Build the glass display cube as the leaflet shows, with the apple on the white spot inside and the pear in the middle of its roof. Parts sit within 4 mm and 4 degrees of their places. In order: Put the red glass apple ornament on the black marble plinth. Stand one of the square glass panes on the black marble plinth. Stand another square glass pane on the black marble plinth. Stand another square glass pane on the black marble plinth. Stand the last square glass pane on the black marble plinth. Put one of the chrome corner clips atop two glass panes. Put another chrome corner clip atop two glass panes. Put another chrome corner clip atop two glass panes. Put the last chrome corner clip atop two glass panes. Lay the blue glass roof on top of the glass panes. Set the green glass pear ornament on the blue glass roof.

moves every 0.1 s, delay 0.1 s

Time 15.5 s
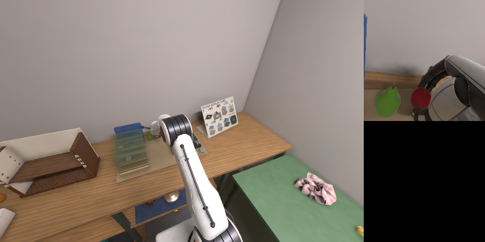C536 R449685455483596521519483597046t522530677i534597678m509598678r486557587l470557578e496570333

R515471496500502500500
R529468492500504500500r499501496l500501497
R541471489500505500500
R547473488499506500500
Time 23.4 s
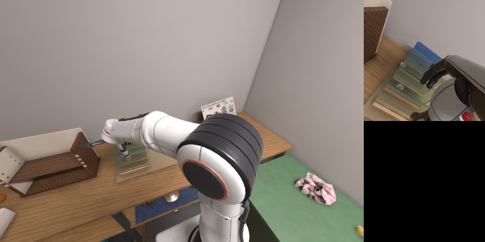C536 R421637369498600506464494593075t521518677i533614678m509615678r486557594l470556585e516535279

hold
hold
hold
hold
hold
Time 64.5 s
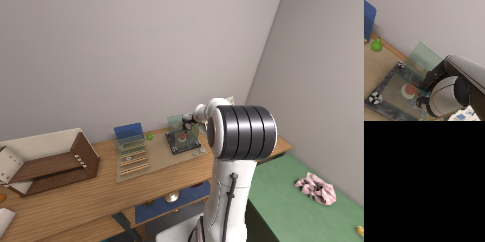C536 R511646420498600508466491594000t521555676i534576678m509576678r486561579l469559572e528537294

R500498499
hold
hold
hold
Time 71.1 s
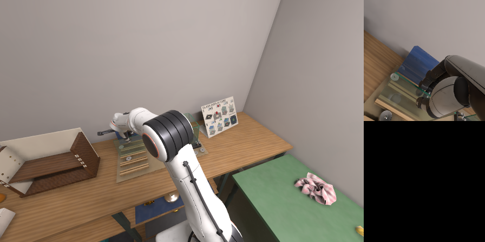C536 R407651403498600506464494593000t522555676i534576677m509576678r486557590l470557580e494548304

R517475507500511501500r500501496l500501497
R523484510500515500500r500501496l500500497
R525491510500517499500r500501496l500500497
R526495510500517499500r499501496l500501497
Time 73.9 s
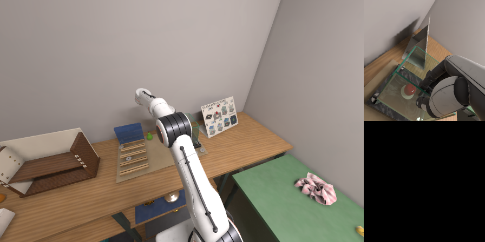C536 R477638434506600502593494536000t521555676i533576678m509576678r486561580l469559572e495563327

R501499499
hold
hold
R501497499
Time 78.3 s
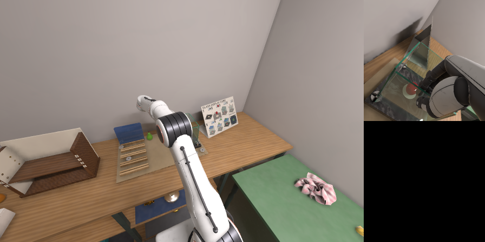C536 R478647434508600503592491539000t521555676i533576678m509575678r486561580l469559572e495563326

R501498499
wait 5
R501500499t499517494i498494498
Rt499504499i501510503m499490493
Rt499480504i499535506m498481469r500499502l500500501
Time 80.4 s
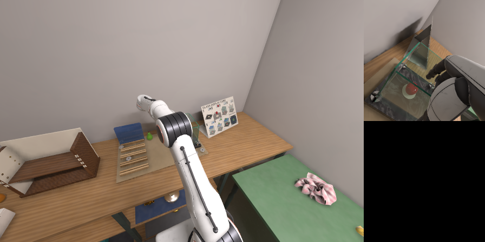C536 R478645434508600503591492539088t521491677i521640678m509562605r486557594l470556585e496562326

R511468473t500510499i500488500
R515474461t500512500i500487501
R518483455t500513500i500487500
R520489452t500513500i500488500
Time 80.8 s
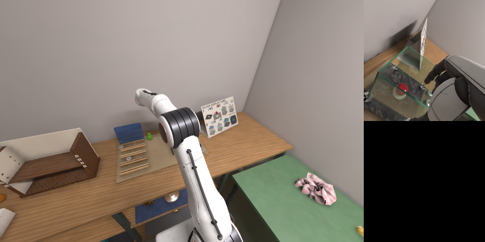C536 R482632424507600504591492540063t522507676i521622678m509562605r486557594l470556585e501552316

R520492453499500499500t500510500i500489500
R526502459498495498500t500510500i500495500
R532514469497490498500t500509500i500495500
R535527485496487498500t500503500i500495500r500500499l500500499
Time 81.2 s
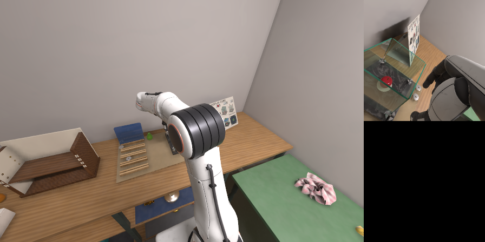C536 R491630405508600504590491543042t521521677i521608678m509561605r486557594l470556585e510540298

R534533497496485498500t500499500i500498500r500501500l501500500
R533536503496483498500t500499500i500499500
R533536504497483498500t500503500l500500501
R532536503498483498500
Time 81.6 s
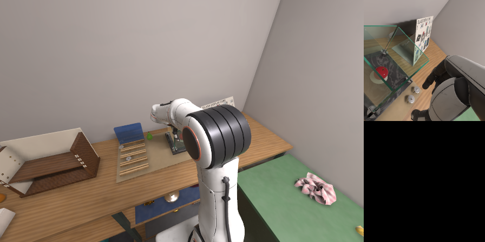C536 R506643401510599500577492563037t521524677i521605678m509561605r486557594l470556584e517537292

R532536503498483498500
R534537504498483498500r500499500
R533536505499483498500
R530536503499484499500
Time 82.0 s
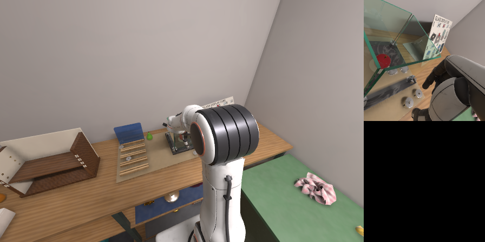C536 R519659403513599498559494581034t522528677i521605678m509561605r486558594l469556585e520537294

R527534503499486499500
R518528502500491499500
R509521500501496499500
R503512500501498499500
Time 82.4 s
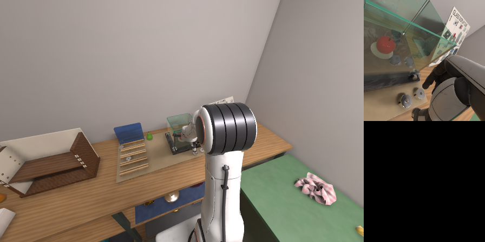C536 R530673404514599498542496591034t521528677i521605678m509561605r486557594l469556585e523539300

R501505500
R501501500
hold
hold
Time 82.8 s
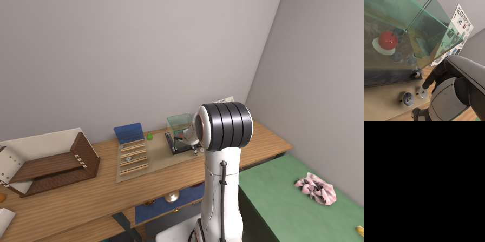C536 R531678404515599498539496592034t521528677i521605678m509561605r486557594l469556585e523540302

hold
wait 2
R499500500
hold
hold
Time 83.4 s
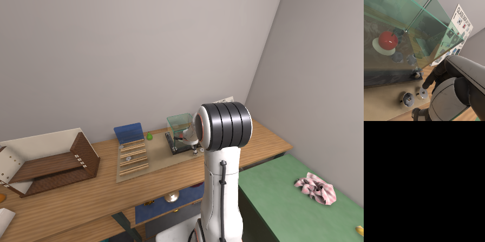C536 R531678405515599499539495592034t521528677i521605678m509561605r486557594l469556585e523540303

hold
R497504500500505500500
R493510501500509500500
R491517502500510500500
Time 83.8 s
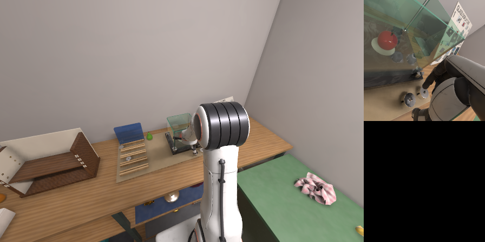C536 R530680405515599498544496590034t521528677i521605678m509561605r486557594l469556585e522541304

R493520502501508500500
R497518501501504500500
R499514499500501500500
R500508498
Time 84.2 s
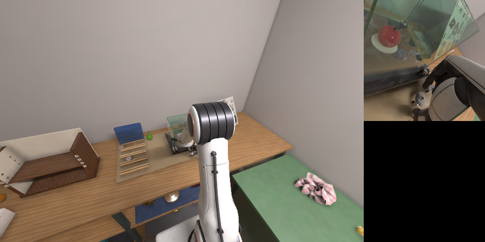C536 R528688406515599497552495585034t521528677i521605678m509561605r486557594l469556585e519545311

hold
hold
Rt501504500i500495500
hold
Ri500495500
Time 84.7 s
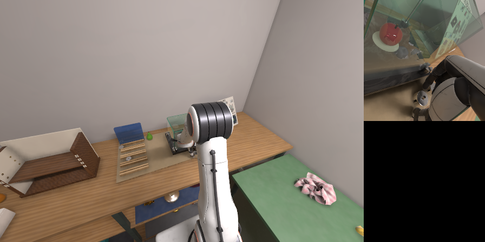C536 R527689406514599496552496585032t521529677i522603678m509561605r486557594l469556585e519546313

Rt501505500i500495500
Rt500505500i499495500
Ri499495500
Rt501506500i500494500
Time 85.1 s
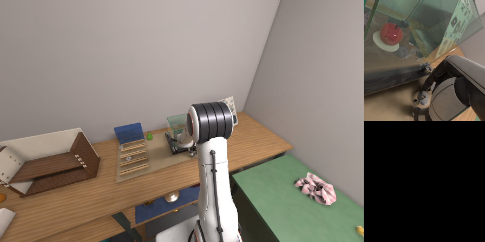C536 R527689405514599496552496585028t521530677i521597678m509561605r486557594l469556585e519546313

Rt500506500i500494500
R502501500t500507500i500494500
Rt501508499i500499499
Rt501508499
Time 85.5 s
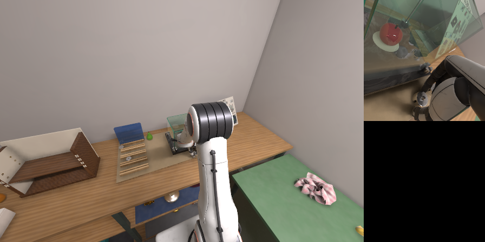C536 R527689406514599496552496585024t521531677i521591679m509561605r486557594l469556585e519546313

Rt501509499
Rt501506499i500496500r500500499l501500499
Rt501513497i501489498m500500497r500501496l501500497
Rt502520495i503482495m500499495r500500496l501500496
Rt502522495i503481494r500500496
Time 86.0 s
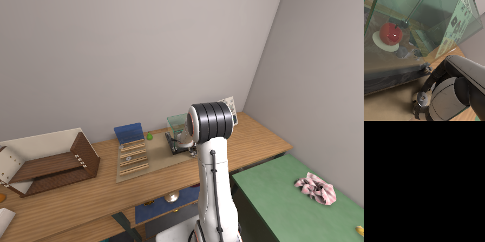C536 R528689406514599496552496585019t521535677i522590678m509561605r486557593l470556584e519546313

R501494499t502522495i503481494m500500495r500500496l501501496
R501483499m500500495r500500496
R500469499r500500496l501501497
R500459499500499500500t502519495i502483495m500500496r500501496l500501497
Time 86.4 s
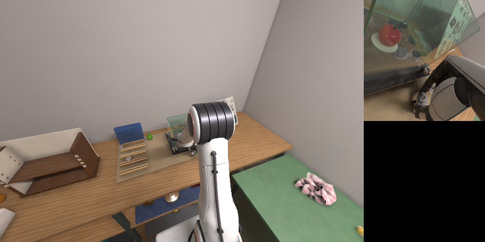C536 R528686405514599496552495585018t521536677i522589678m509561598r486557588l470557579e519544311

R500453499500498500500t502521495i502482495m500500496r500501496l500501497
R501450499500497500500m500500496r499501496l500501497
R501451498499497500500i503481494m500501496r499501497l500501497
R500449499499497500500r499501497l500501497
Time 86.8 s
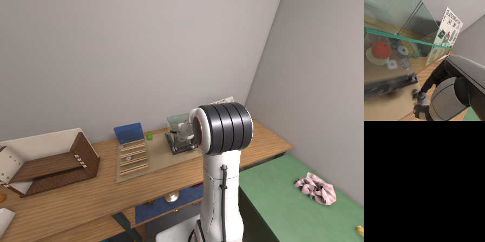C536 R528667405515599498550494586017t521537677i522590678m509561593r486558583l470558575e522539298

R502451505499497500500
R504454514499497501500m500502498r500502499l500501499
R507458523499497501500
R510465532500497500500
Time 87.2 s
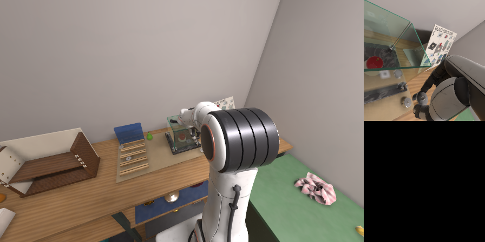C536 R528649407515599498546495588018t521537677i522590678m509562590r486558580l469559573e524536288

R511472536500497500500r499502499
R511478535500497500500
R508485527
R505495517501499500500
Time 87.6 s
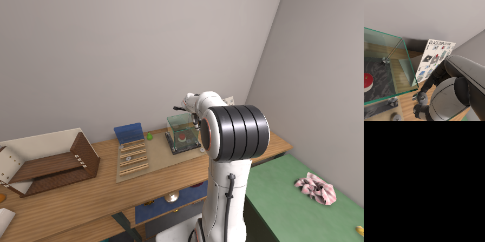C536 R532635421514599497542496591019t521537677i522590678m509564589r486561580l469560572e525537295

R503501508
R502501503
R501500500
hold
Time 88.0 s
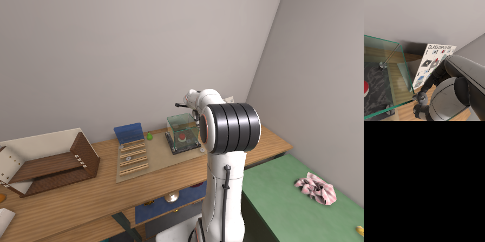C536 R534633428514599498541496591019t521537677i522590678m509564589r485561580l469560572e525539299

hold
hold
hold
R500500501
R499501502
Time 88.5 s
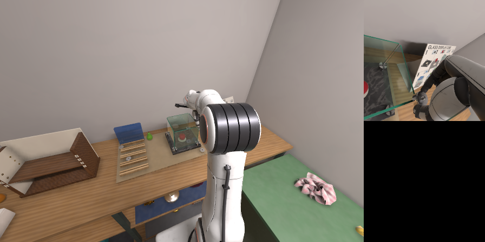C536 R534634429515599498541496591019t521537677i522590678m509564589r485561580l469560572e525539299

R500503501
R500504499
R500505499
R500504499
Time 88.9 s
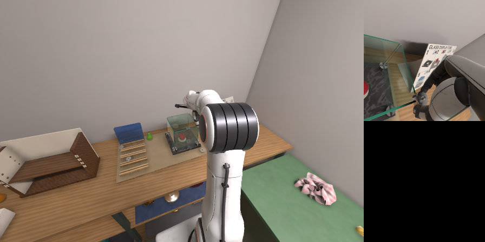C536 R534635429515599498541496591019t521537677i522590678m509564589r485561580l469560572e525539300

R501504499
R500504499
R500504499
R499503500
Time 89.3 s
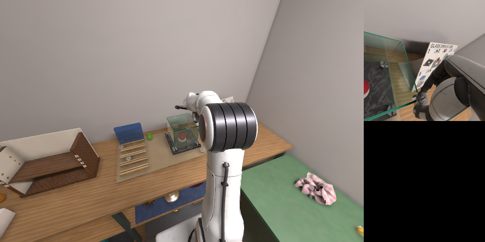C536 R534638429515599498541496591019t521537677i522590678m509564589r485561580l469560572e525540301

R499504500
R500504500
R500504499
R500503499
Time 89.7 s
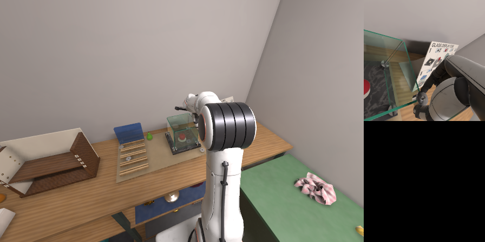C536 R533639430515599498541496591019t521537677i522590678m509564589r485561580l469560572e524540302

hold
hold
R500499499
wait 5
R500500500t502512498i501488497
R500501500t500502500i500498500
Rt500499500i500501500
R500500499t500499500i500502500
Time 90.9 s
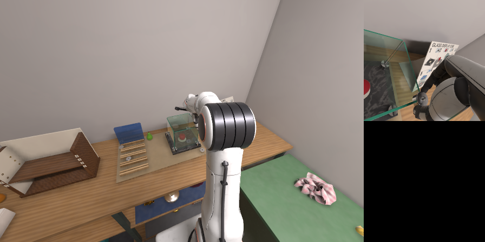C536 R533640430515599498541495591021t520535677i522590678m509564589r485561580l469560572e525540302

Rt500499500i500502500
R500497499t500498500i500502500
R501487498499500500500t501494500i500509500m500498504r500498503l501498503
R503479495499499501500t501491500i500512500m500499506r501496505l500498504
R510486485504499504500t501495500i500511500m499499511r500497508l501497508
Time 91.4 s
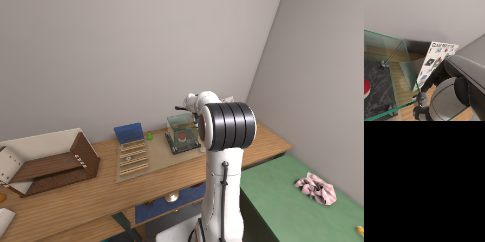C536 R533638429515599498541496591025t520532677i522594678m509564590r485560580l469559573e525540301

R517502475509499508500m499498510r500499505l500499505
R519520472510500512500m500500508r500500503
R517532476510500513500t500501500m500500505r500500503l500500502
R513540482509501513500l501500502
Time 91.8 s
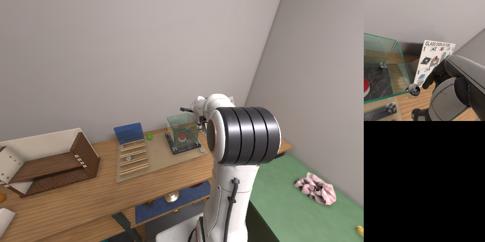C536 R538638422504600508540491591035t521527677i522605678m509561602r486558588l469557580e528536290

R510541486507502513500m500500502r500500503l501500502
R510540487506503514500r500500503l501500502
R510538488506503514500m500500501r500500503
R510536489505503514500r500500503l500499502
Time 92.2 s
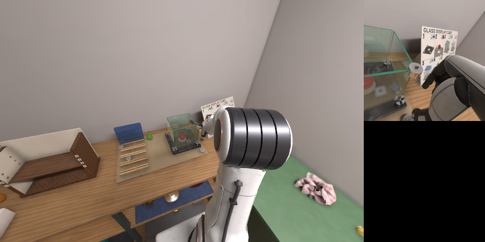C536 R542655416484597519544490589035t521528677i522605678m509562605r486557591l469557582e530536290

R509532491504503514500
R508531492503503513500l501499501
R507532492503504512500
R505526494502503508500
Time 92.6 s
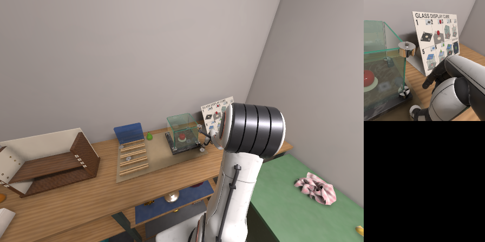C536 R545670412466590526550494586035t521528677i522605678m509562605r486557594l469556584e536539299

R503520497
R501513499501501501500
R500506499
hold
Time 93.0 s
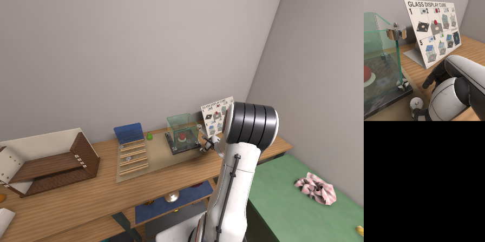C536 R546680411459587529553496585035t521528677i522605678m509562605r486557594l470555584e540543306

hold
R494509503500499500500
R490518506
R492522505
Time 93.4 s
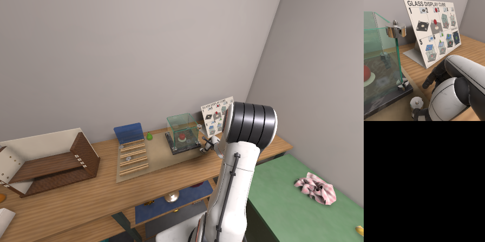C536 R545681412459586529553496585035t521528677i522605678m509562605r486557594l470555584e540544308

R497517501
R499510498
hold
hold
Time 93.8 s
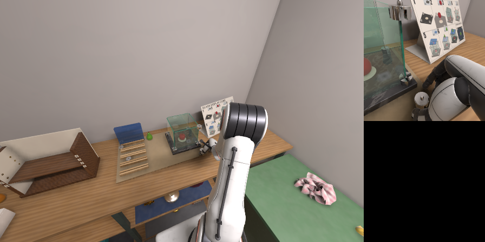C536 R543688413459586529552496585034t522528677i522605678m509562605r486557594l470555584e541547314

hold
Rt499506500i499495500
hold
Ri500495500
Rt499506500i500494500
